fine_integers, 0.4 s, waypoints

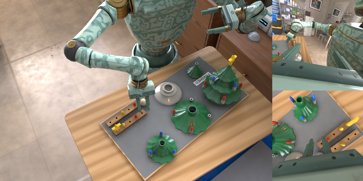R 566 -299 96, 42 -6 -90, -16 -99 0, 27. L 383 82 308, -29 -94 -16, -96 29 3, 110. Base. Camera 1138 -502 1115, -54 17 -82, 36 93 -5
56607,-29885,9646,30269,-2413,6805,2688,38319,8212,30840,11014,-14456,9024,11000,0,0,0

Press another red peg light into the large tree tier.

55491,-33503,7251,30066,-3033,6700,2688,38320,8238,30824,11014,-14464,9025,11000,87,-59,-1
